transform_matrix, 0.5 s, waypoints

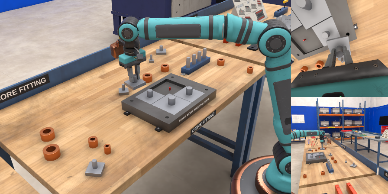R 685 368 998, -1 -6 -100, 19 98 -6, 23. Camera -150 1231 1619, 57 -64 -51, -75 -66 -2
matrix: -0.981 0.192 -0.009 0.685 0.192 0.980 -0.056 0.368 -0.002 -0.057 -0.998 0.998; gripper: 0.023

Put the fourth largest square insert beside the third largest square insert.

matrix: -1.000 0.025 0.000 0.643 0.025 0.995 -0.097 0.252 -0.003 -0.097 -0.995 0.978; gripper: 0.001
